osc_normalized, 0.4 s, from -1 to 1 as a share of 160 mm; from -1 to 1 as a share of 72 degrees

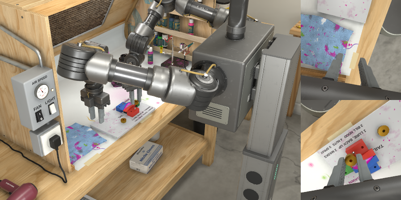R 484 -35 79, 0 0 -100, 45 89 0, 25. L 493 240 145, 0 0 -100, -99 10 0, 35. Base. Camera -316 1232 1025, 42 -73 -53, -87 -49 -1

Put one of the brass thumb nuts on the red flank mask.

[0.013, 0.018, -0.005, 0.003, -0.004, 0.118, 0.73, 0.000, 0.000, 0.000, 0.000, 0.000, 0.000, 0.36, 0.000, 0.000, 0.000]
